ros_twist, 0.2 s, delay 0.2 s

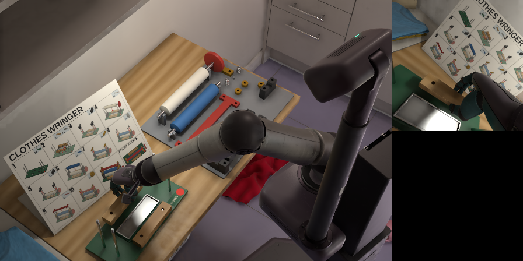R 437 434 75, 0 0 -100, 94 33 0, 28, tips 16 25 124, 23 68 126, 6 68 125, -10 43 56, -22 42 51. Base. Camera -411 837 1534, 49 -39 -78, -62 -78 0

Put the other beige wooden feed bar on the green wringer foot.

twist: {linear: {x: -0.002, y: -0.003, z: -0.001}, angular: {x: 0.00, y: 0.00, z: 0.00}}
gripper: {position: 0.013}
thumb: {thumb_x: 0.000, thumb_y: 0.000, thumb_z: 0.000}
index: {index_x: 0.000, index_y: 0.000, index_z: 0.000}
middle: {middle_x: 0.000, middle_y: 0.000, middle_z: 0.000}
ring: {ring_x: 0.000, ring_y: 0.000, ring_z: 0.000}
little: {little_x: 0.000, little_y: 0.000, little_z: 0.000}
cmd_vel: {linear: {x: 0.000, y: 0.000}, angular: {z: 0.00}}
